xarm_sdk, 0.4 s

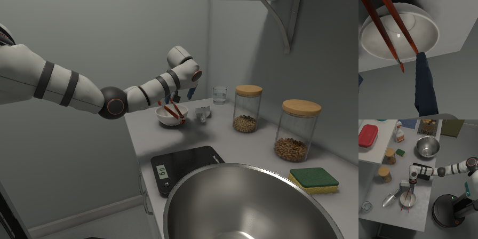R 555 -44 134, 8 54 -84, -99 15 0, 96. Camera 159 -681 390, 52 74 -42, 81 -59 -3
arm.set_servo_cartesian([554.7, -43.7, 134.3, 179.7, 33.1, -99.1])
arm.set_gripper_position(850)

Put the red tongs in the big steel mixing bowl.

arm.set_servo_cartesian([557.7, -35.5, 102.9, 179.6, 33.2, -99.5])
arm.set_gripper_position(584)
